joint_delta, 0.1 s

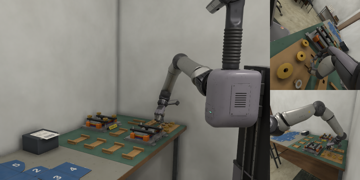R joints 152 63 -62 75 31 -69 -153, 211 -537 880, 0 0 -100, 57 82 0, 5, tips 15 26 90, 16 49 91, 5 38 54, -8 36 48. Torso joints 809. Base. Camera 487 902 1307, -8 -99 -15, -100 8 2

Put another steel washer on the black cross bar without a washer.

R540405482648528556487495t500505498i501497499m500500500r500500500
